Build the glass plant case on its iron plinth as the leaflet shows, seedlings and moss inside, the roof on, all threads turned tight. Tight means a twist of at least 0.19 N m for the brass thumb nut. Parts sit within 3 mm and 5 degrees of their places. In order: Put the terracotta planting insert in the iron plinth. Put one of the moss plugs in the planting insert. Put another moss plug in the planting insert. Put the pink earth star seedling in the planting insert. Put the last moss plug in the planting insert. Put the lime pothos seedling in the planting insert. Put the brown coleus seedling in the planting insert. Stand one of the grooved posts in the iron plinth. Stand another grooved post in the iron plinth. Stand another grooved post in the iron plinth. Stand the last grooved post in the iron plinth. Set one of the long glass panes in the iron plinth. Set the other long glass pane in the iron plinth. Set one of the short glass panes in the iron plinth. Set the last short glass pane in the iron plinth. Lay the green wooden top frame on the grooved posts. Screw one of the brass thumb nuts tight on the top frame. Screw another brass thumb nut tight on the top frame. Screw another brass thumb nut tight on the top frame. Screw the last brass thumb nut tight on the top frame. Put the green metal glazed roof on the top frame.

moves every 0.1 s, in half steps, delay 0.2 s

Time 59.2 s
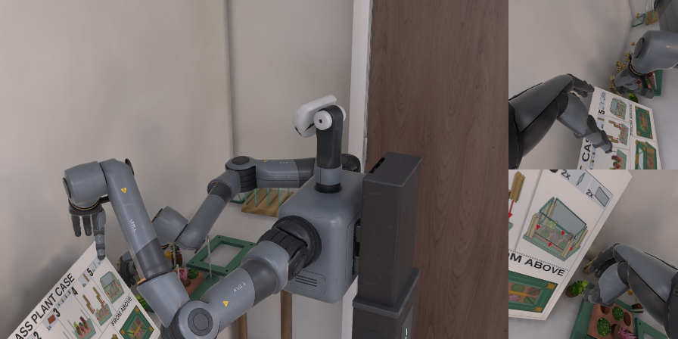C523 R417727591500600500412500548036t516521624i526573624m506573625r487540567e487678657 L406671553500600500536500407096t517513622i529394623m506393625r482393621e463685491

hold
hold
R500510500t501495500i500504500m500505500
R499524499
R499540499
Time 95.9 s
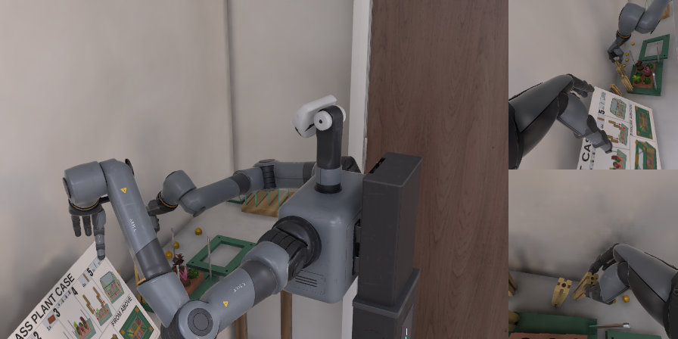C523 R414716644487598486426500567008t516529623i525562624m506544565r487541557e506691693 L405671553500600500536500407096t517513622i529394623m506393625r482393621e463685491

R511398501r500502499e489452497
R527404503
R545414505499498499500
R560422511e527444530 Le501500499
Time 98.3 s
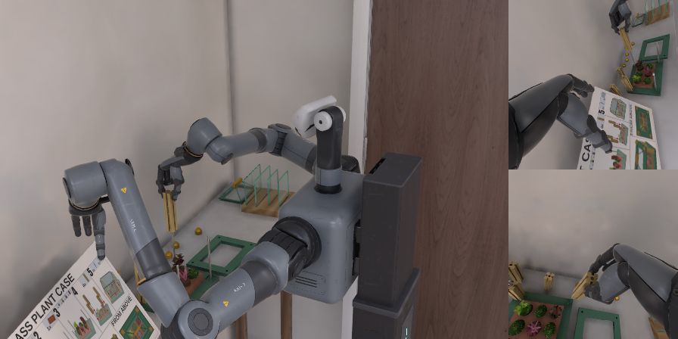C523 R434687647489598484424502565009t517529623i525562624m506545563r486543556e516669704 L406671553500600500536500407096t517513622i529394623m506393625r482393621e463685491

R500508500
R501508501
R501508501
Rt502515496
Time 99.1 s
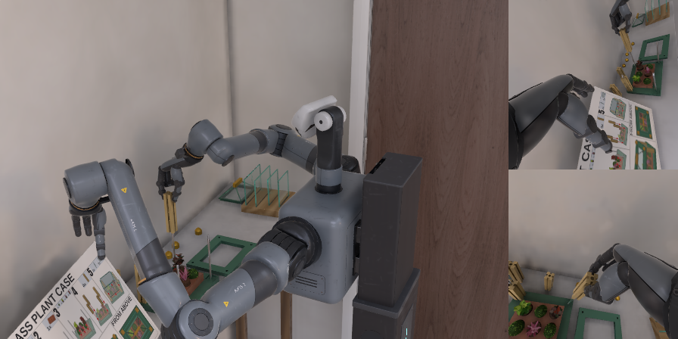C523 R434688647488598484424502565008t517529623i525562624m506545563r486543556e516669704 L406671553500600500536500407096t517513622i529394623m506393625r482393621e463685491

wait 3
R500500500
R500496500
R500498500
R501504501500498500500
R503508500
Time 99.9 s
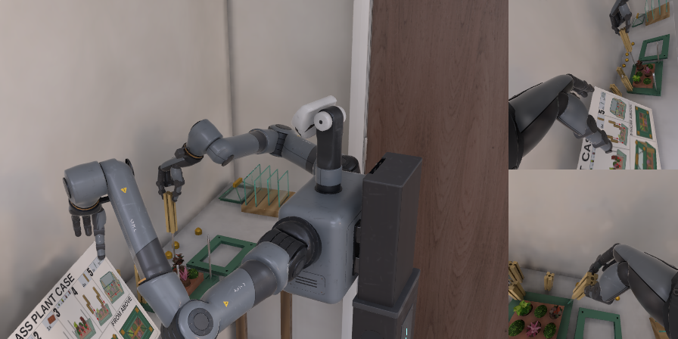C523 R434687647489598484424502565008t516529623i525562624m506545563r486543556e516669704 L406671553500600500536500407096t517513622i529394623m506393625r482393621e463685491

R500506500
R500504500
hold
hold
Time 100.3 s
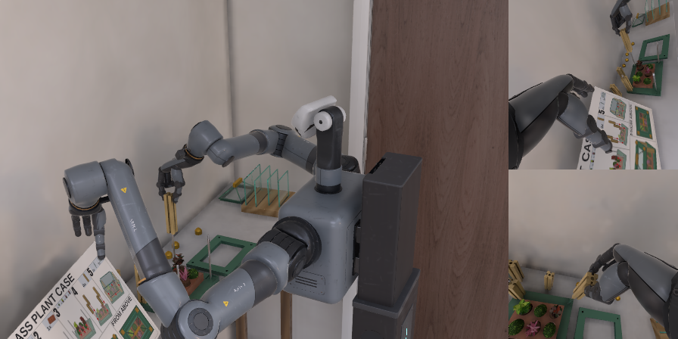C523 R434689647489598484424502565008t516529623i525562624m506545563r486543556e517670704 L406671553500600500536500407096t517513622i529394623m506393625r482393621e463685491

R500516500
R500536500
R500556500
R500568500
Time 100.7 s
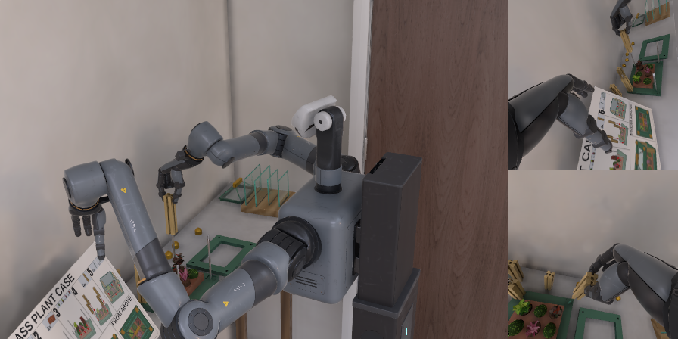C523 R434693647489598484424502565008t516529623i525562624m506545563r486543556e517672705 L406671553500600500536500407096t517513622i529394623m506393625r482393621e463685491

R501574501
R500574500
R500572500499500499500e510528505
R500564500e508524503
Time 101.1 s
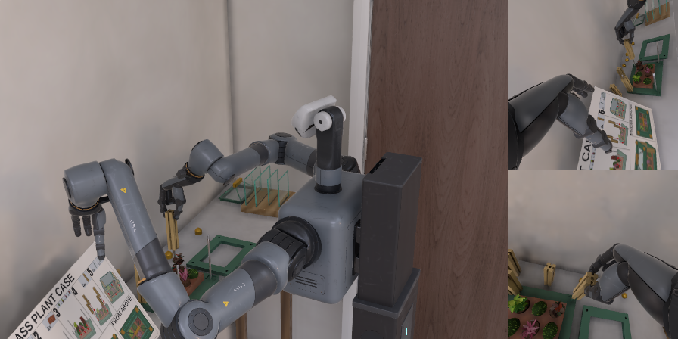C523 R434709648489598484424502565008t516529623i525562624m506545563r486543556e519680706 L406671553500600500536500407096t517513622i529394623m506393625r482393621e463685491

R501550501e508522503
R500536500e503514500
R500522500
R500512500
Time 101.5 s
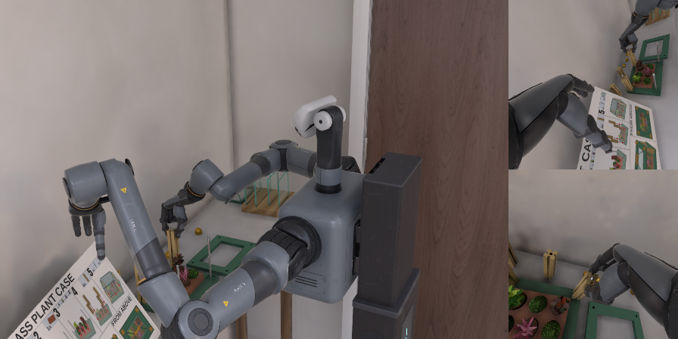C523 R434719648490598484424503564008t516529623i525562624m506545563r486543556e520684706 L406671553500600500536500407096t517513622i529394623m506393625r482393621e463685491

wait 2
Rt503511497i499490497
Rt501504499i500496499
Rt500499500i500501500
Rt500499500i500501500
Rt500498500i500502500
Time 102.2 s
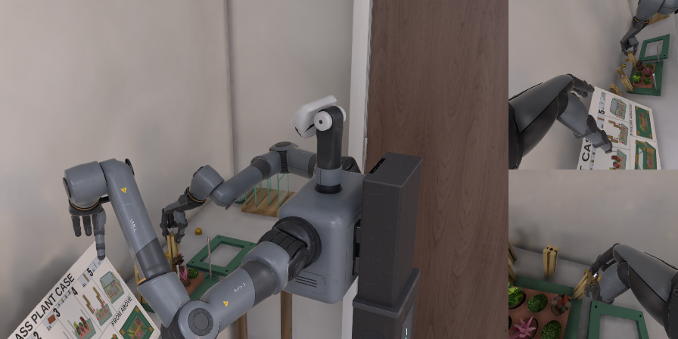C523 R434722648490598484424503564011t516527623i525563625m506545563r486543556e520685706 L406671553500600500536500407096t517513622i529394623m506393625r482393621e463685491

Rt500498500i500502500
Rt500494500i500506500m500500502r500499502
Rt501493500i501508500m500499506r500499505
Rm500498507r500499505
Rm500499507r500499505
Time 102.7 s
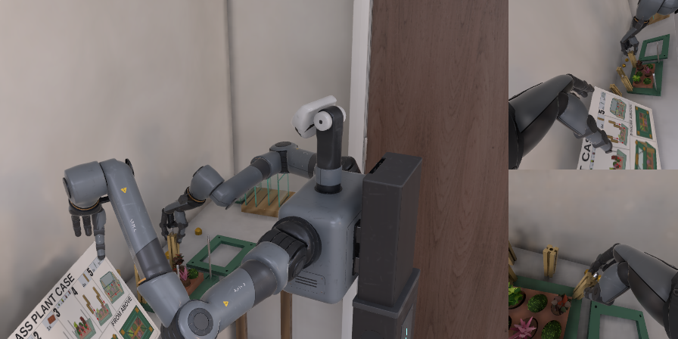C523 R434722648490598484424503565018t516522623i526569625m506544565r487542558e520685706 L406671553500600500536500407096t517513622i529394623m506393625r482393621e463685491

Rt500499500m500500506r500499505
Rr500499505
Rr500499504
hold
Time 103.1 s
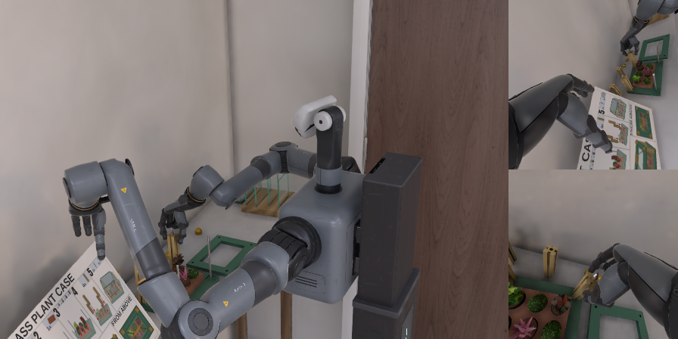C523 R434722648490598484424503565023t517519623i526573625m506543574r487541565e520685706 L406671553500600500536500407096t517513622i529394623m506393625r482393621e463685491

R500496500m500500501
R501482499
R500462497
R492442491500498500500
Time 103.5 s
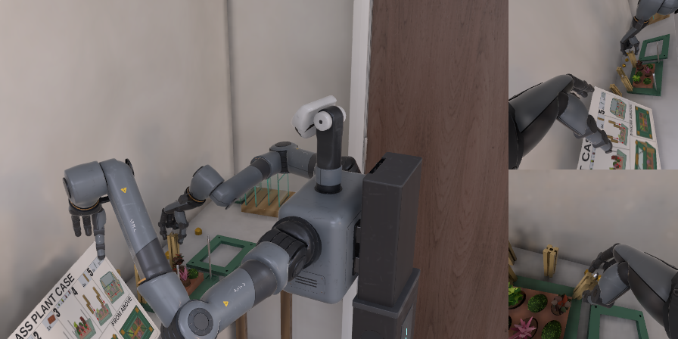C523 R434721648490598484424503565023t517519623i526573625m506543575r487540567e520684706 L406671553500600500536500407096t517513622i529394623m506393625r482393621e463685491

R482434476500496500500
R463448452501492501500
R445468429501488501500e435478448
R433484415501488501500e429478435
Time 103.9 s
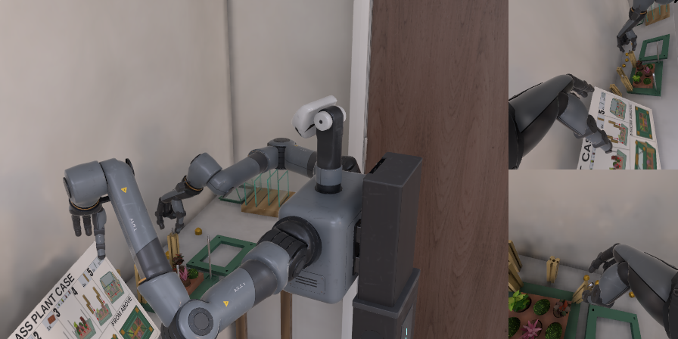C523 R430708642490598484421502562023t517519623i526573625m506543575r487540567e513679702 L406671553500600500536500407096t517513622i529394623m506393625r482393621e463685491

R427492409500486503500
R426498405500484503500
R427504409498486504500
R434522420498488504500
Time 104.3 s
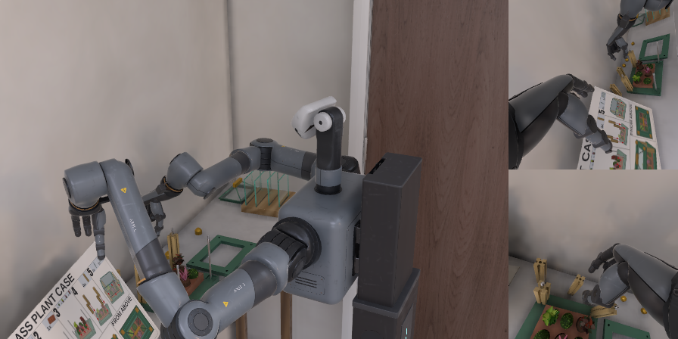C523 R416705625491598483416502554023t517519623i526573625m506543575r487540567e498676686 L405671553500600500536500407096t517513622i529394623m506393625r482393621e463685491

R440540433498488504500e466506434
R455546455498492504500
R472544477500496503500
R488528492500498503500
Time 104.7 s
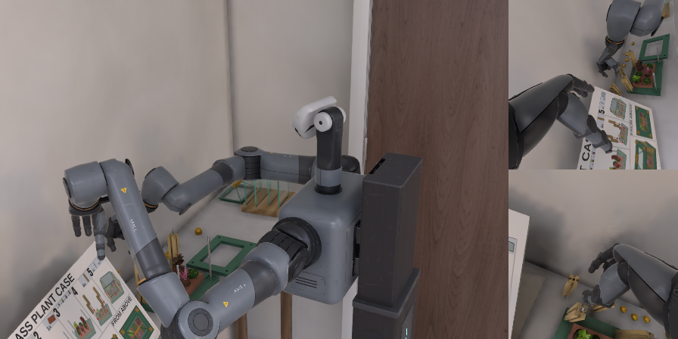C523 R402711608492598482411501546023t517519623i526573625m506543575r487540567e491677671 L405671552500600500536500407096t517513622i529394623m506393625r482393621e463685491

hold
hold
hold
R499512499
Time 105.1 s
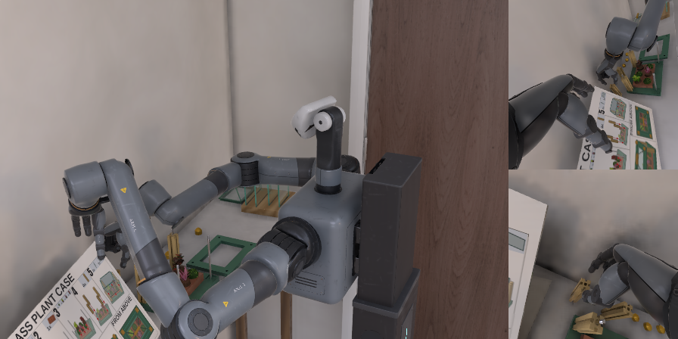C523 R400716607491598482411500545023t517519623i526573625m506543575r487540567e490679670 L406671553500600500536500407096t517513622i529394623m506393625r482393621e463685491

R499524499
R499534499500502500500
R497538500
R499534499
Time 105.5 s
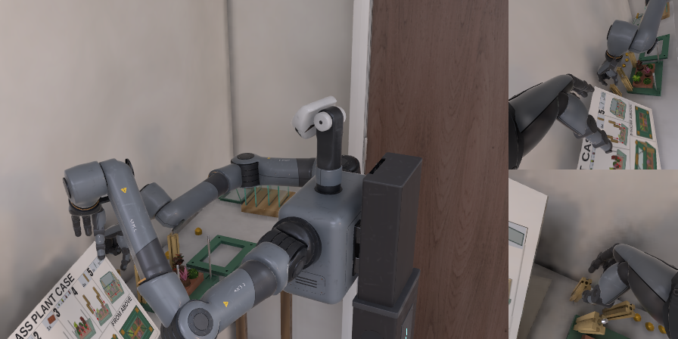C523 R399719606490598482411500546023t517519623i526573625m506543575r487540567e490681669 L406671553500600500536500407096t517513622i529394623m506393625r482393621e463685491

R500524500
R500512500
hold
hold
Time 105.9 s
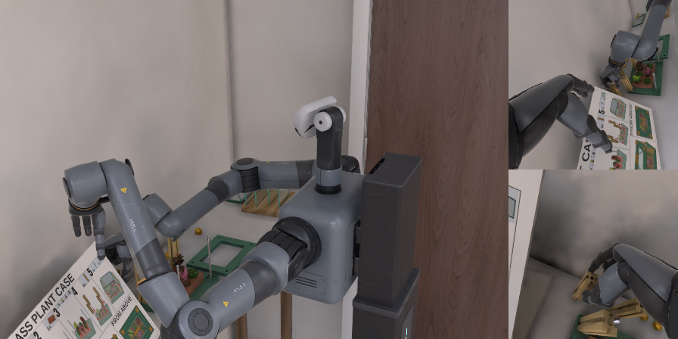C523 R399726606490598482411500546023t517519623i526573625m506543575r487540567e490684669 L406671553500600500536500407096t517513622i529394623m506393625r482393621e463685491

hold
Rt500505500i500496500
hold
Ri500496500
Rt500503500i500496500
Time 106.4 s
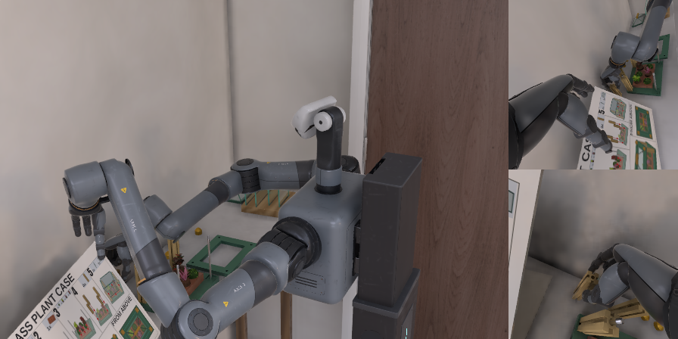C523 R399726606490598482411500546018t517522623i526570625m506543575r487540567e490684669 L406671553500600500536500407096t517513622i529394623m506393625r482393621e463685491

Rt500503500i500496500
Rt500503500i500496500
Rt500503500i500496500
Rt500504500i500496500
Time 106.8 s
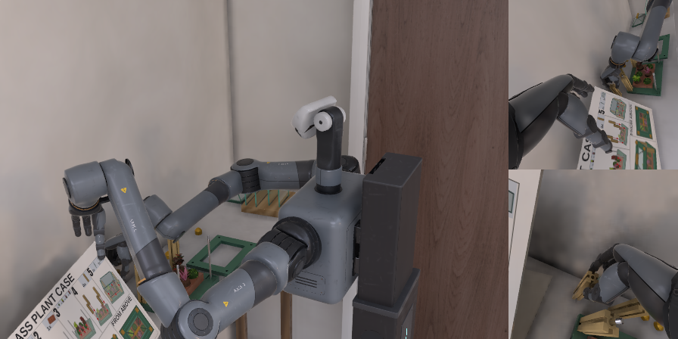C523 R399726606490598482411500546013t517526623i525566625m506543575r487540567e490684669 L406671553500600500536500407096t517513622i529394623m506393625r482393621e463685491

Ri500496500
Rt500502499i500498499
Rt501507498i500492497m500500498r500500498
Rt502513496i499487495m500500497r500500497
Rt502515496i499486495
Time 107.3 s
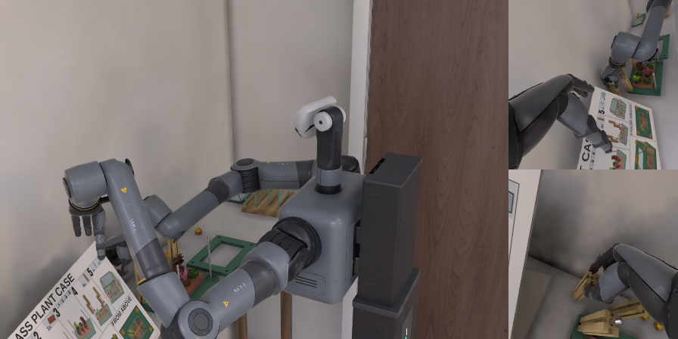C523 R399726606490598482411500546010t517527623i525563625m506543575r487540567e490684669 L406671553500600500536500407096t517513622i529394623m506393625r482393621e463685491

Rm500500497r500500497
Rm500500497r500500497
Rm500500497
Rm500500497r500500497
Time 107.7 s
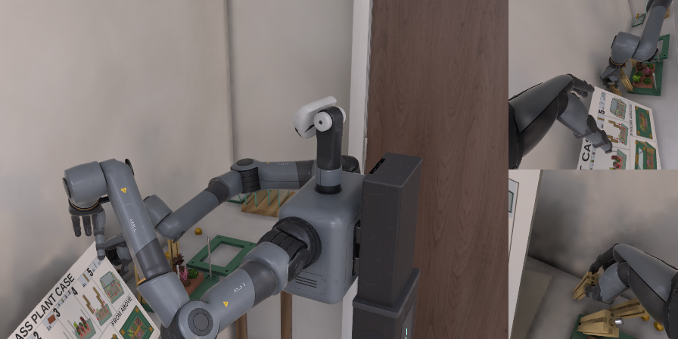C523 R399726606490598482411500546008t516529623i525562624m506544571r487540563e490684669 L406671553500600500536500407096t517513622i529394623m506393625r482393621e463685491

R501488501
R501472501m500500497r500500497
R504448499500496500500e498470504
R509422498500492500500m500500497r500501498e498458507
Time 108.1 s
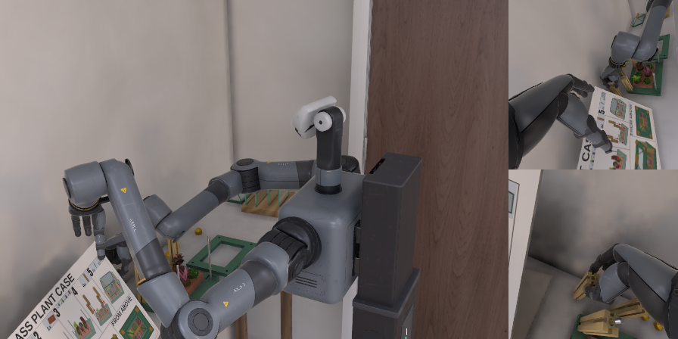C523 R399724606490598482411500546008t516529623i525562624m506544568r487540560e490683669 L405671553500600500536500407096t517513622i529394623m506393625r482393621e463685491

R514404498500488500500e501454513
R519394497500484500500
R524392494500478497500t504514497m500501498r500501499
R530394492500474497500
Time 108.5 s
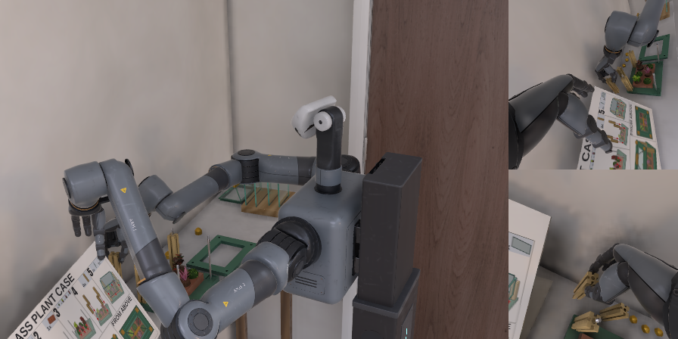C523 R401707606491598481408499540008t516529623i525562624m506544565r487541558e491673672 L406671553500600500536500407096t517513622i529394623m506393625r482393621e463685491

R537408491500466500500
R549426489500456500500
R557448489500448497500e518484532
R563470487500442497500
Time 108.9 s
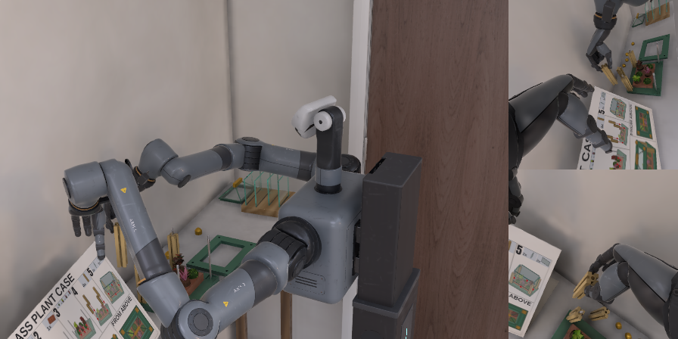C523 R409685604496598480402500517008t516529623i525562624m506545563r487542557e493666676 L406671553500600500536500407096t517513622i529394623m506393625r482393621e463685491

R566486484500440497500
R568496483500438497500
R568498483500438497500
R568500483500438497500
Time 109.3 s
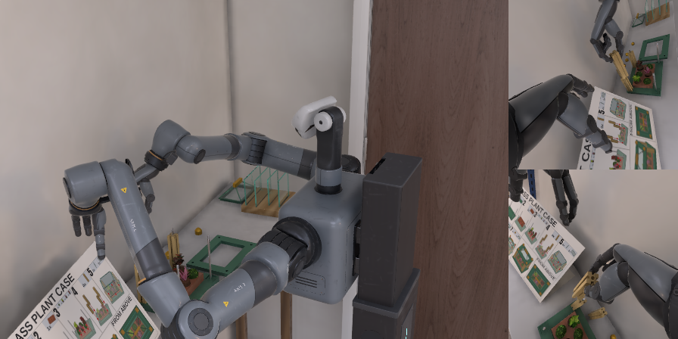C523 R423679600506598481403501474008t516529623i525562624m506545563r487542557e496668682 L406671553500600500536500407096t517513622i529394623m506393625r482393621e463685491

R563504484500442497500
R553510485500450497500
R539516490500464497500
R523520493500480497500
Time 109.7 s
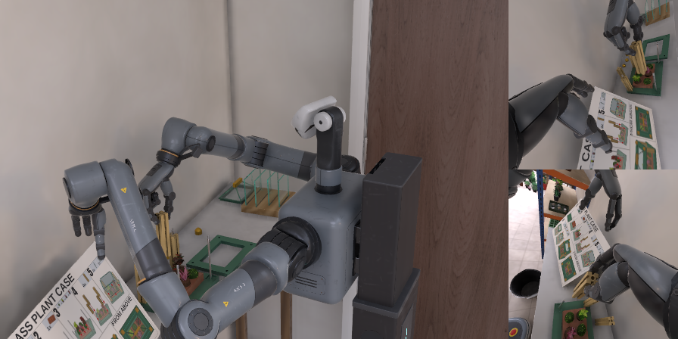C523 R439680596515598487427502432008t516529623i525562624m506545563r487542557e497673684 L406671553500600500536500407096t517513622i529394623m506393625r482393621e463685491

R510518496499490499500
hold
hold
hold
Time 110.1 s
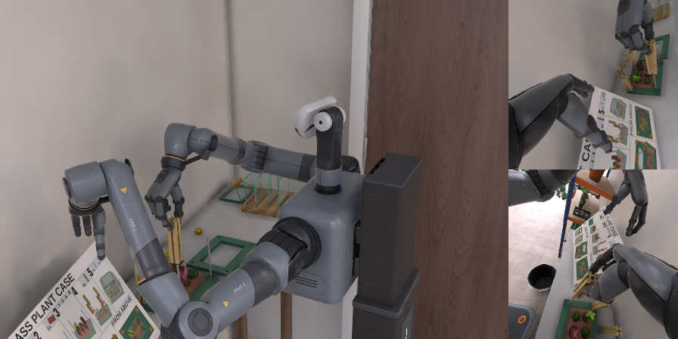C523 R442683595517598489435502424008t516529623i525562624m506545563r487542557e497675684 L406671553500600500536500407096t517513622i529394623m506393625r482393621e463685491

R500502500501500499500
R503504500503498500500
R503508500503498500500
R500510500503498500500
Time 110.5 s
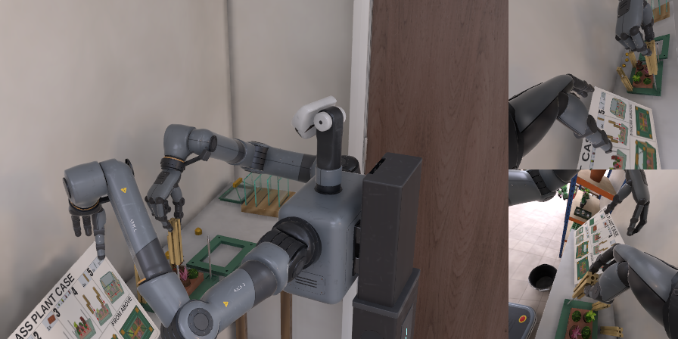C523 R442684595517598490435503424008t516529623i525562624m506545563r487542557e497675684 L406671553500600500536500407096t517513622i529394623m506393625r482393621e463685491

R500510500
R500510500
R500510500
R501508501
